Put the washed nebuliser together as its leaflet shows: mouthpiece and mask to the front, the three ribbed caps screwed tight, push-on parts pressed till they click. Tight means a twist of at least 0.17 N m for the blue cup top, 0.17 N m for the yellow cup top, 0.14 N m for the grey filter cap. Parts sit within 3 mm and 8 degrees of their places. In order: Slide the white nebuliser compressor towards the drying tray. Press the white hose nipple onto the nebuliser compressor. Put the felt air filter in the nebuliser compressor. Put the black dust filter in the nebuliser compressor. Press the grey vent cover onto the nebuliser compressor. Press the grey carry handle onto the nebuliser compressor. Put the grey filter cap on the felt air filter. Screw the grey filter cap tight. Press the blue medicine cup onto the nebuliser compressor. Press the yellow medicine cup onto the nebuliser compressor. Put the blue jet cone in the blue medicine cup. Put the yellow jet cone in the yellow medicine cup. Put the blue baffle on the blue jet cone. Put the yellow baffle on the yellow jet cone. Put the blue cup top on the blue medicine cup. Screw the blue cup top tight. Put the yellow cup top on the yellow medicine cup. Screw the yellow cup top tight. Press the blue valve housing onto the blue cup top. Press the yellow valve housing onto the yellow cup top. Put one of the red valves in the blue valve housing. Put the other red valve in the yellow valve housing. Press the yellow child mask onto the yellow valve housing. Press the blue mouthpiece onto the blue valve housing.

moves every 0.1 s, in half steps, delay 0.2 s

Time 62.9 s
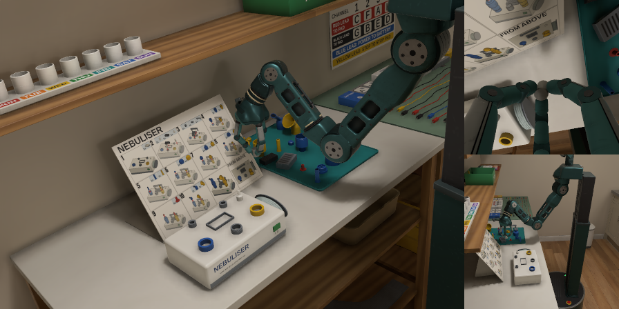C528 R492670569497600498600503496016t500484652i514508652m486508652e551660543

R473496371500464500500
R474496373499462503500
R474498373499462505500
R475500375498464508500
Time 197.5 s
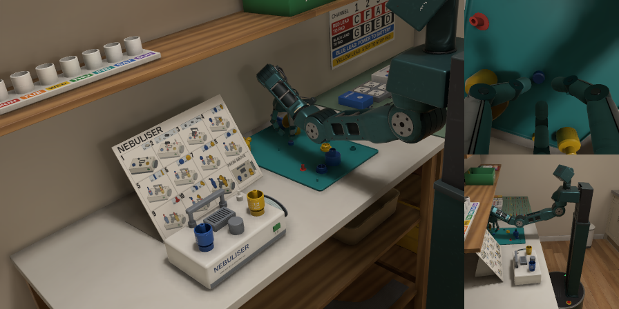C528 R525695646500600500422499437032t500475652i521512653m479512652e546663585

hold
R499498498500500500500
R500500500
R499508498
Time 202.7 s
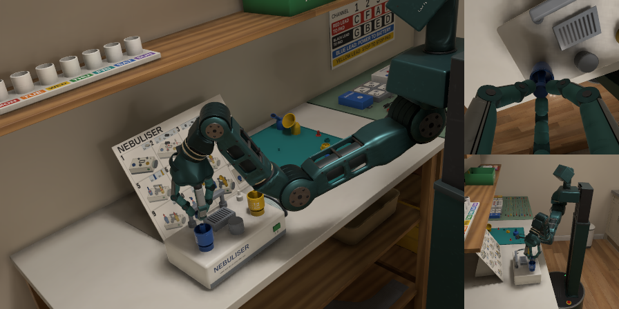C528 R458663488500600501598501482016t500482652i513508653m487508652e514658496

Ri491492495m507494496
Ri491492495m507494496
Ri491492495m507494496
Ri491492495m507494497
Ri491492495m507494497
Ri491492494m507494496
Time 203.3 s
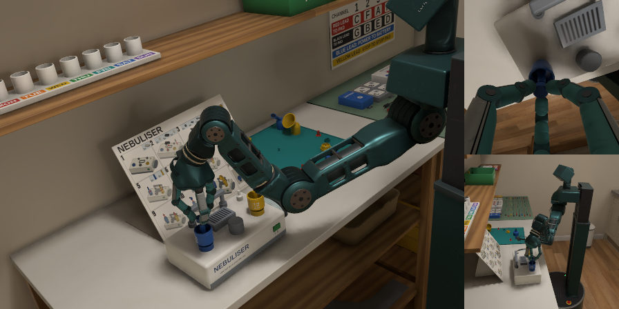C528 R459664488500600500599500483016t500482652i513508653m487508652e514659496

Ri491492495m507494496
Ri491492495m507494496
Ri491492495m507494496
Ri491491495m506494496
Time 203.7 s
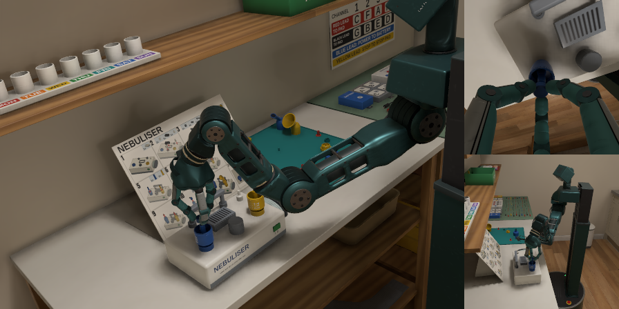C528 R458664488500600500599500483016t500482652i513508653m487508652e514659496

R501502502502500499500i491491495m506494496
R501506502503502498500i491491495m506494496
R501510502i491491495m506494496
R500512500502500499500i491491494m506494496
R500512500i491491494m506494496
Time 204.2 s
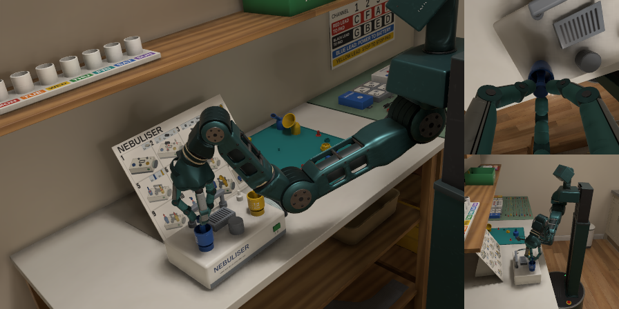C528 R459665488501600501598499482016t500482652i513508653m487508652e515660496

R500512500i491491494m506494496
R500510500i492491495m506494497
R500510500i492491495m506494497
R500508500i492491495m506494497
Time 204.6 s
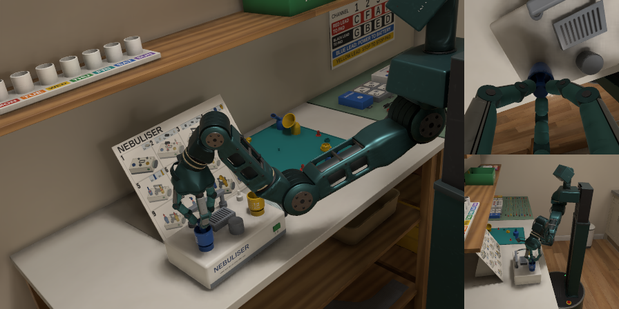C528 R459668488501600502598499482016t500482652i513508653m486508652e515661496

Ri492491495m507494496
Ri492491495m506494496
Ri492491495m506494496
Ri492491495m506494497
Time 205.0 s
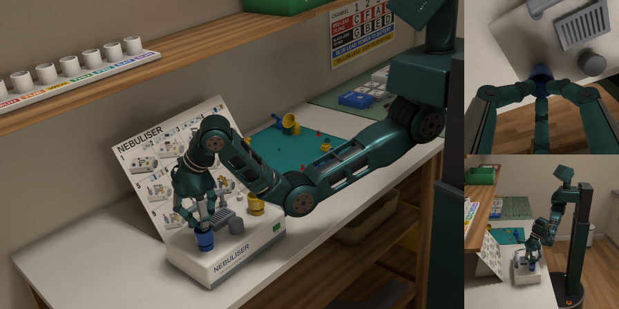C528 R458669488501600502598499482016t500482652i513508653m486508652e516662496

Rt500504498i496496497m503497498
R501502502t500499500i499500500m500500501
Ri501500500m499500500
Rt500499500i501501500m498501500
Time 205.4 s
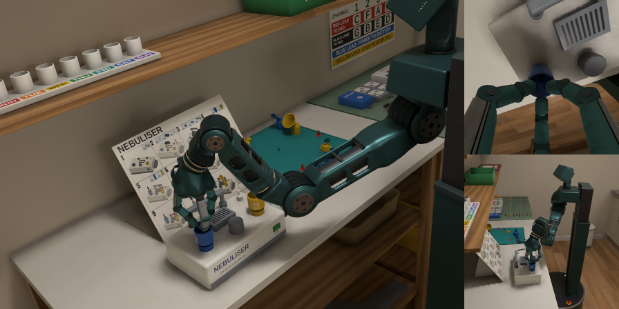C528 R459669488501600502598499482017t500482652i514508653m486508652e516662496

Rt500498500i502501500
Rt500497500i502501500m497501500
Rt500496500i506503500m496503500
Ri505503499
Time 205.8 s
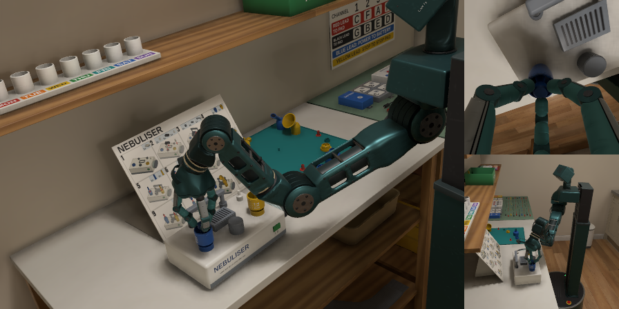C528 R459669488501600502598499482021t500479652i515509653m484509652e516663496

Rt500499500i503502499
R500488500
R500472500
R497458514504506502500
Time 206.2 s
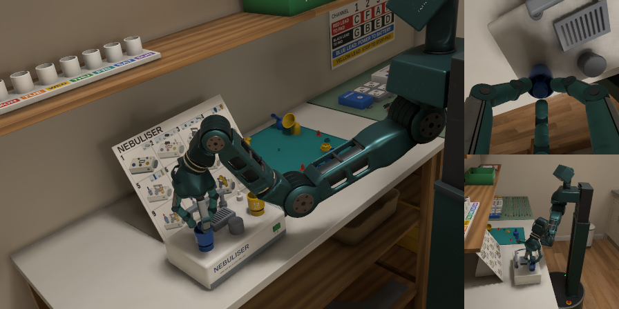C528 R459669488501600502598499482029t500476652i520511652m481511652e516663496

R491456536509514506500t500499500i501501500m498501500
R488466568514524512500t500497500i503502500m497502500
R487484597517532516500
R492496617517538516500
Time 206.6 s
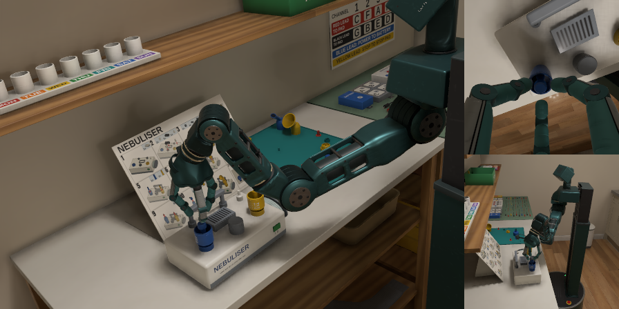C528 R457661493498600506597503476031t500476652i520512652m480512652e513657497

R502502627515540517500
R513502630512540516500
R522500629507538515500
R530500627503536512500
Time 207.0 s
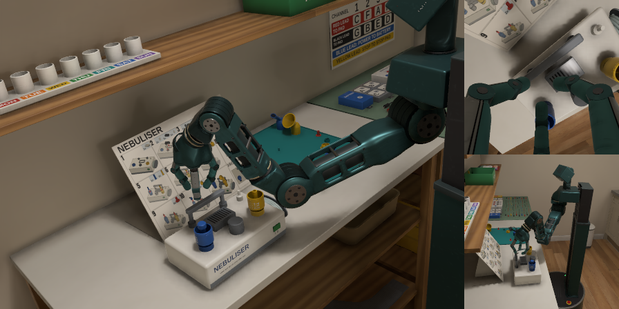C528 R456660515491598517587516454036t500474652i523513652m478513652e513661504

R536502625500534512500
R542502622498532513500
R546502622497532511500
R549502620498530508500
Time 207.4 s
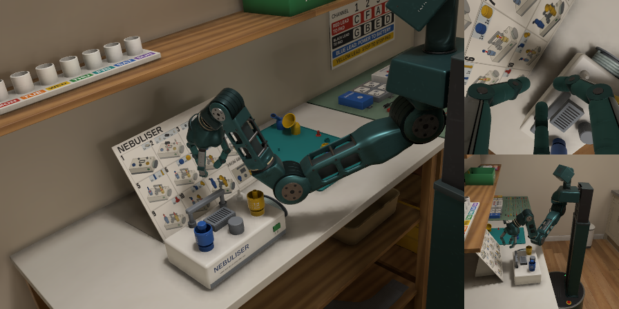C528 R462660542486596523570526434036t500474652i523513652m477513652e514667518

R554504619497526507500
R556508618495522503500
R556510618493520500500
R556512618492516495500
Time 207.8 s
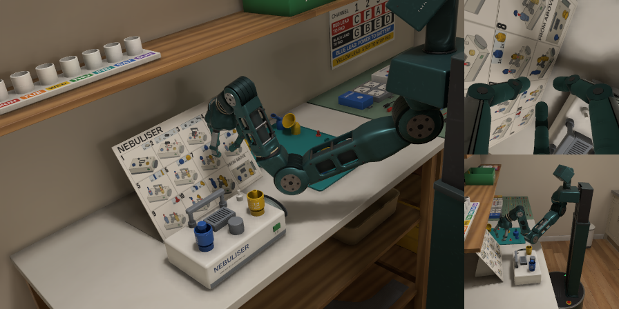C528 R472661568484596524552528420036t500474652i523513652m477513652e517671534

R553514618490512492500
R551518619489508490500
R548520621488506488500
R542524622488504488500
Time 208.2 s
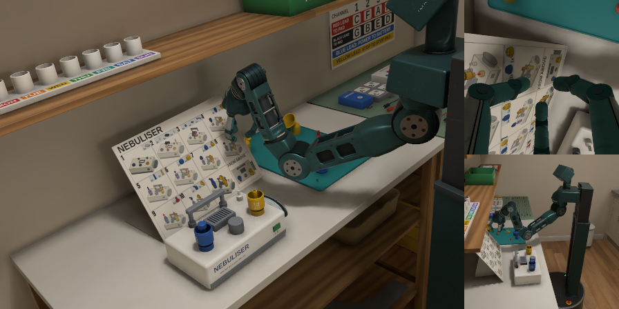C528 R485664596491598518542520412036t500474652i523513652m477513652e526670558

R534528622488502491500
R524534624490500495500
R514540623495500499500
R499546622501502502500
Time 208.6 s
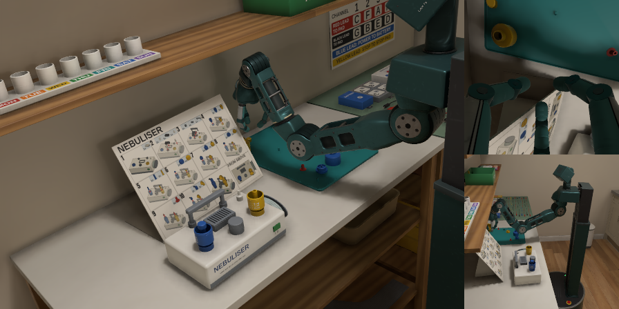C528 R493669618498600510541510409036t500474652i523513652m477513652e532666571

R487550618508502505500
R477556608512502509500
R469560596516502511500
R466560579518500510500
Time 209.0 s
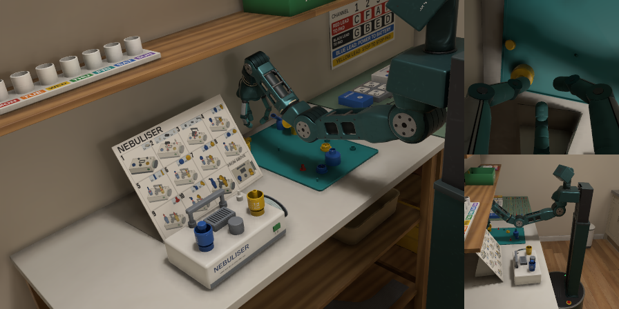C528 R495678644499600508540507409036t500474652i523513652m477513652e539657581

R468556559520498509500
R474550534516496507500
R483542518510498505500
R488528507
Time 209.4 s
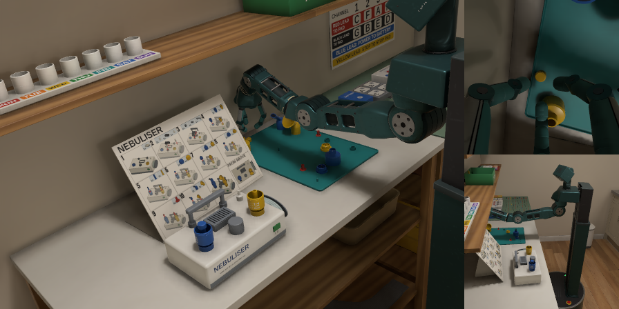C528 R488692662492598519539521410036t500474652i523513652m477513652e540651585

hold
hold
hold
hold
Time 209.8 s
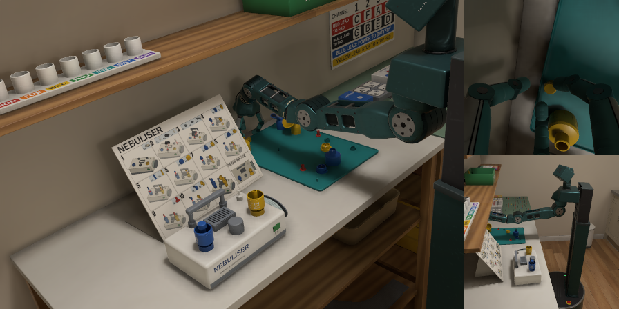C528 R487697664490597522539524411036t500474652i523513652m477513652e540652585

hold
R500510500500498500500
R500520500502498499500t500502500i498499500m502499500
R502524499i497498499m503498499
R500522500t500505498i493496497m507496497
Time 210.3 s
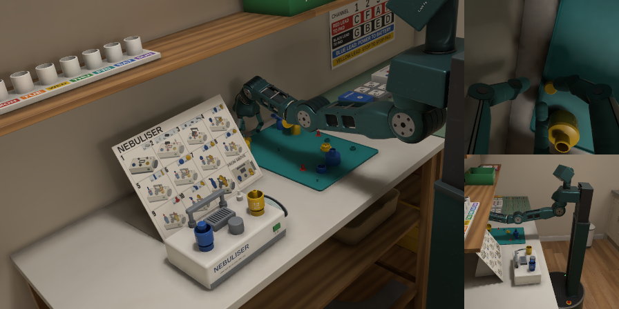C528 R487698664490597522540524411036t500474652i523513652m477513652e540652584

R500520500t500501500i499500500m501500500
R500514500t500503499i497498499m503498499
Rt500499501i502501502m498501502
Rt500501500i499500500m501499500
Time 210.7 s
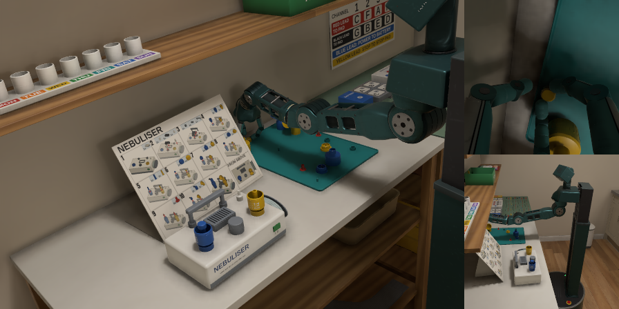C528 R487703664490597523540524412027t500477652i519511651m482511651e541654584

Rt500504499i495497498m505497498
Rt500506498i493496497m507496497
Ri493496497m507496497
Rt500504498i493496497m507496497
Rt500502499
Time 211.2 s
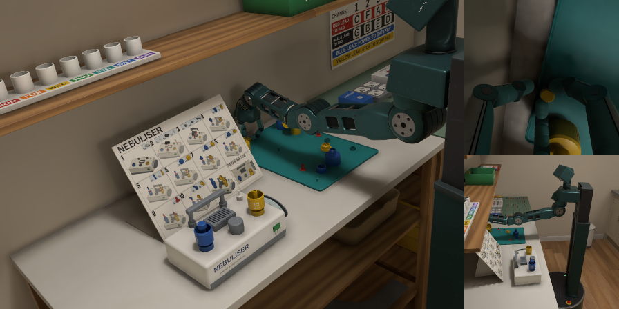C528 R487703664490597522540524412021t500482650i517510651m484510651e541654584

hold
hold
hold
hold
hold
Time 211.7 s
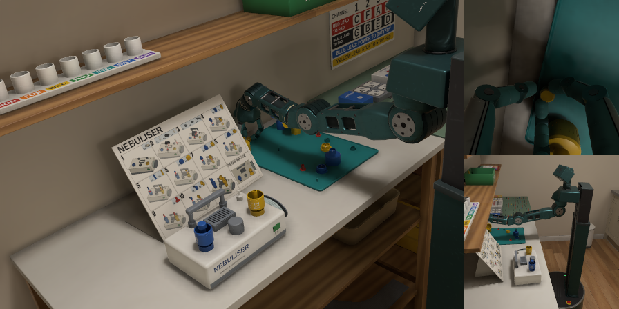C528 R487703664490597522540524412019t500484649i517510651m484509651e541654584

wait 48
R500502500
hold
hold
R500496500
R500490500
R500484500
R500484500
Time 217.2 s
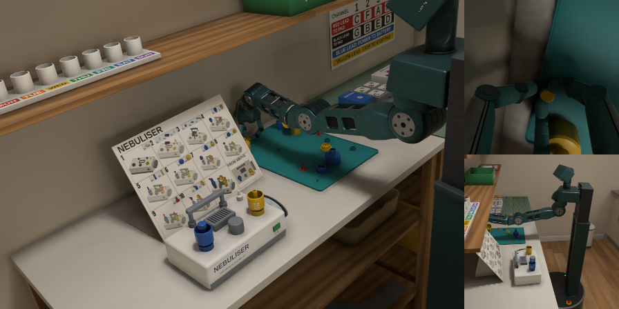C528 R487702664490597522540524412019t500484649i517510651m484509651e541654584

R500490500
hold
hold
hold
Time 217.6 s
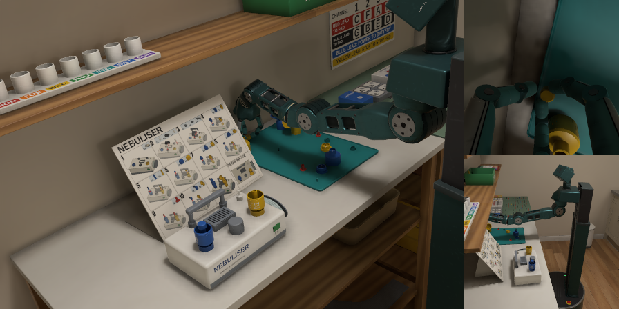C528 R487700664490597523540525412019t500484649i517510651m484509651e541654584

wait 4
R502482499498502501500
R505466497497506499500
R515454491493518500500
R528456481486532499500
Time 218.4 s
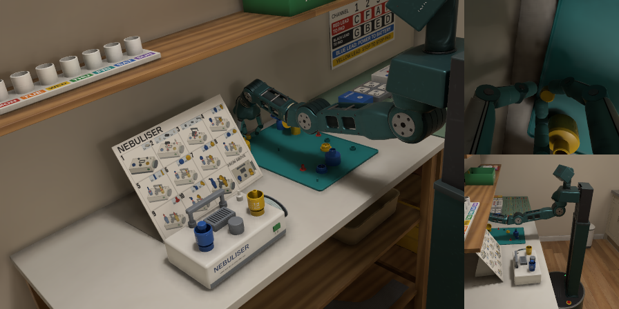C528 R487699664490597522540524411019t500484649i517510651m484509651e540654584

R541464475483548499500
R550480474483560499500
R557502475491566496500
R559518478500564493500
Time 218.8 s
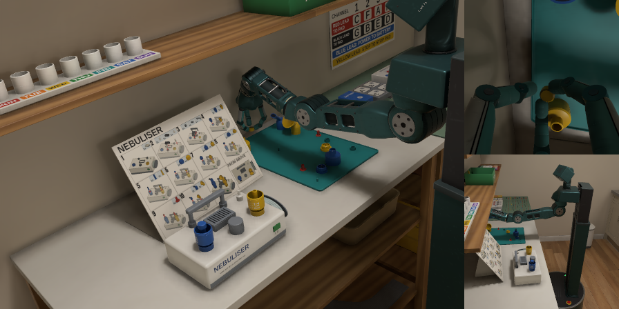C528 R492690660495599516519516403019t500484649i517510651m484509651e540650584

R547528481509556492500
R532526487514546492500
R520528490515530493500
R513528494511518495500
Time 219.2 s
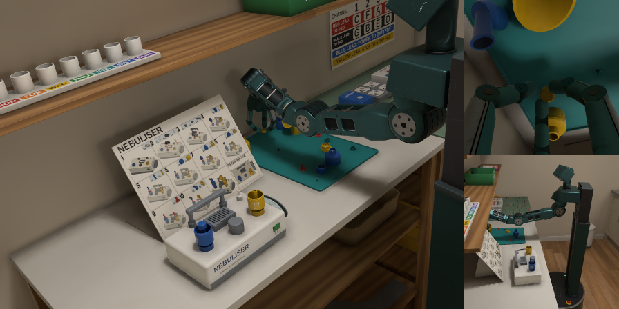C528 R504693655505599516471517406019t500484649i517510651m484509651e538657581

R507520496
R502506499502504499500
hold
hold
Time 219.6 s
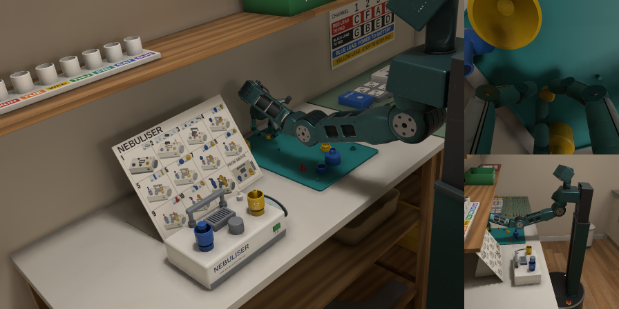C528 R507697654509597522461524411019t500484649i517510651m484509651e538661579

hold
hold
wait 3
R500508500498498501500
R502516499
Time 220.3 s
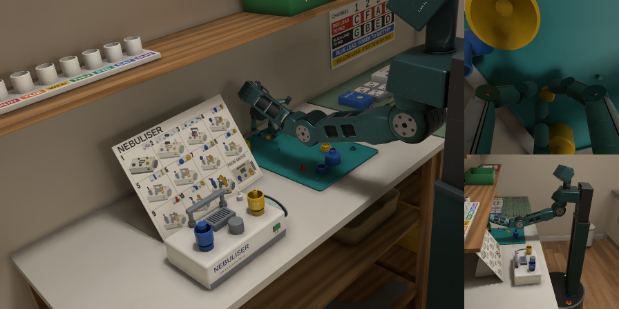C528 R507697654510597522460524411019t500484649i517510651m484509651e538661579

R502520499
R500520500
R500516500
R500512500
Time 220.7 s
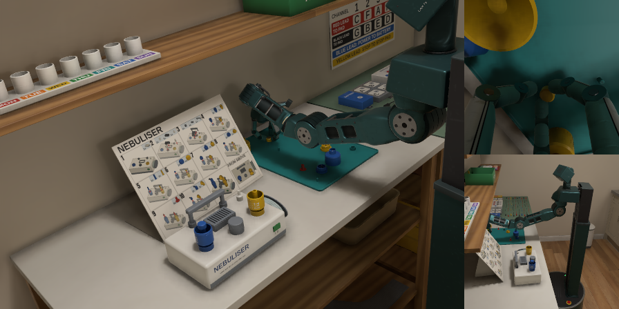C528 R507701654509597521461523411019t500484649i517510651m484509651e538663579

R500506500
hold
R500500500
hold
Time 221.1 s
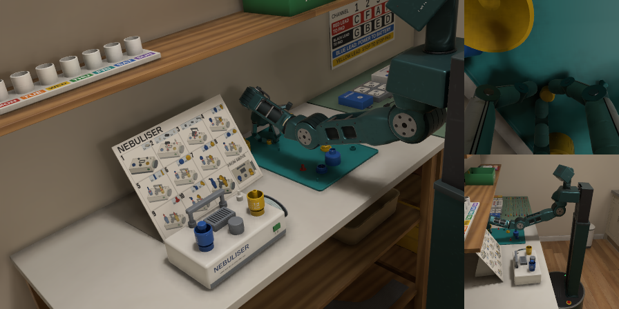C528 R507703654509597521461523411019t500484649i517510651m484509651e539663578

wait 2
Rt500497501i497499499m502499499
R500498500t500492503i503502501m497502501
Rt500490503i506503502m494504502
Ri506504502m494504502
Ri506503502
R500502500499500498500i505503501m496502501
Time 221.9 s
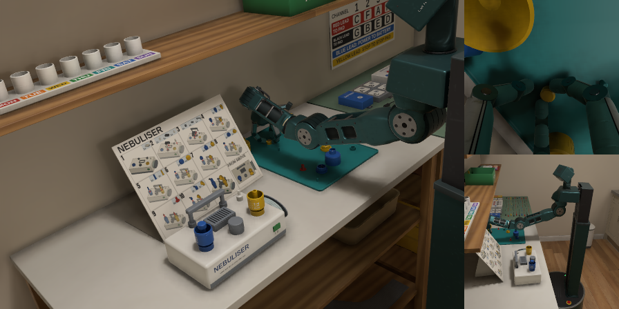C528 R507703654509597521461523411027t500477652i519511651m481511651e539663578

R500502500m496502501
Ri504503501
Rm496502501
hold
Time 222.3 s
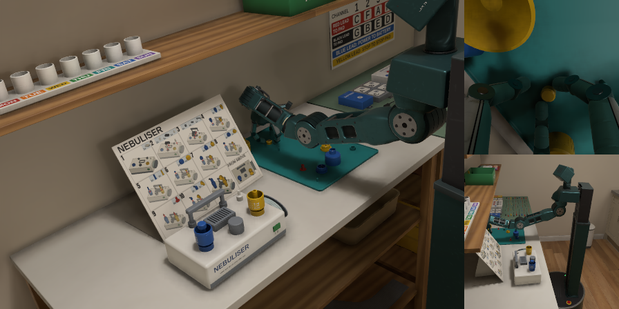C528 R507702654510597521461523411036t500474652i523513652m478513652e538662579

hold
R500490500
R500474500
R498454501498500501500i499500500m499500500
R500444500497498502500t500501500i497498500m503498500
R500452500489492505500t500503499i496497498m505497498
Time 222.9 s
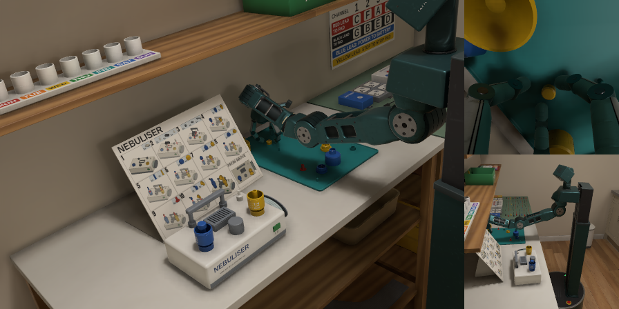C528 R507700654510597521461523411040t500474652i525515653m475514653e538662579

R499470498481486507500t500506498i492495497m509495497
R499488498477482509500t500501500i498499499m502499499
R498504497479480508500t500502500i496497499m504498499
R498518497483482506500t500497502i502501502m497502502
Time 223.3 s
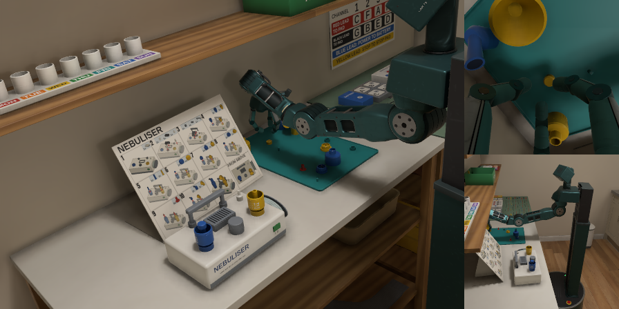C528 R507691654506599514466515407031t500477651i521512651m480512651e539655582

R500528496488484503500t500498501
R499532498492490502500
R499530498
R500518500
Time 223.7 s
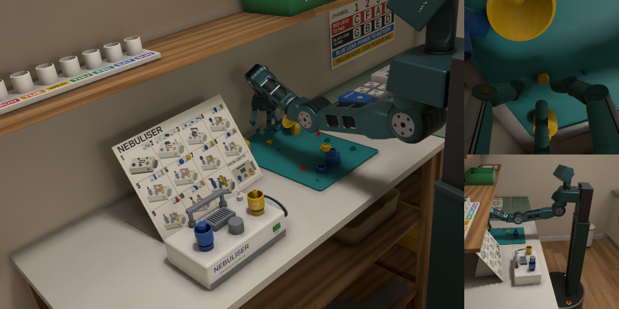C528 R506694653501600501478501403030t500476653i520512652m480512652e541653585

hold
hold
hold
hold
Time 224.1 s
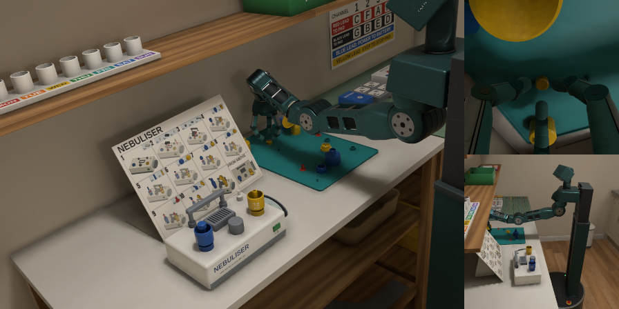C528 R506698653500600500479500402032t500475653i521512653m479512653e542655585

hold
R502508499
R501516497
R501522497
R499520498t500503500i497498500m503498500
R500516500t500506500i495497500m505497500
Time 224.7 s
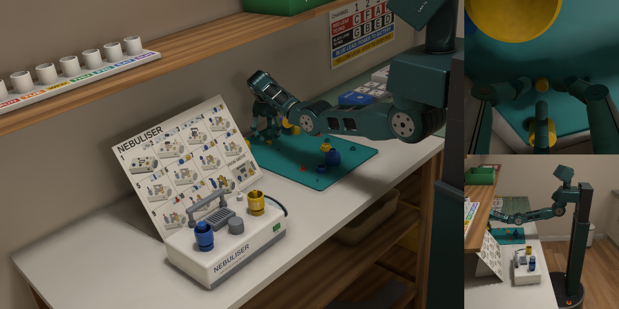C528 R506700652500600500479500402032t500475653i521512653m479512653e542657584

R500512500
Rt500506500i495497500m505497500
Rt500505500i495497500m505497500
Rt500505500i495497500m505497500
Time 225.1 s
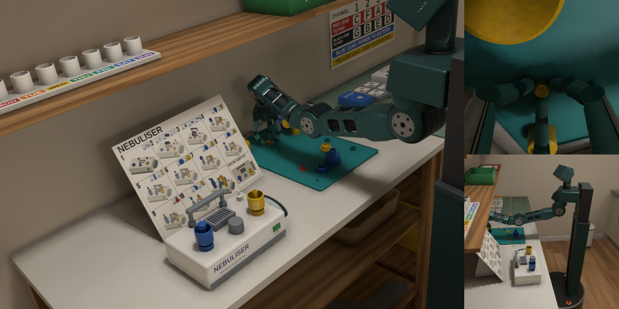C528 R506703652500600500479500402023t500480653i517510653m482510653e542658584

Rt500502499i497498499m502499499
Rt500505497i493496496m506496496
Rt500508495i489494493m510494493
hold
